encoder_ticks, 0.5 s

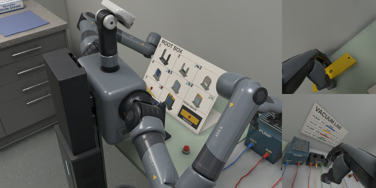R joints -33 72 78 124 -102 91 -154, 368 -445 315, 22 -8 -97, 90 -37 24, 54, tips 17 11 124, 27 81 125, 6 82 125, -13 40 66. L joints 47 93 -70 117 48 -41 67, 574 366 16, 0 -1 -100, -99 -12 0, 46, tips 17 -13 124, 26 -76 125, 6 -76 124, -13 -40 67. Torso joints 603. Base. Camera -309 -843 943, 40 69 -60, 87 -50 0
1676,2862,2931,3455,883,3080,301,54,17,11,124,27,81,125,6,82,125,-13,40,66,2584,3108,1250,3375,2590,1576,2810,46,17,-13,124,26,-76,125,6,-76,124,-13,-40,67,603,0,0,2048

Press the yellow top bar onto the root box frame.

1676,2865,2929,3454,882,3079,303,54,17,11,124,27,81,125,6,82,125,-13,40,66,2581,3106,1248,3371,2584,1580,2812,28,17,-21,123,26,-73,125,6,-71,124,-13,-40,66,602,0,0,2048
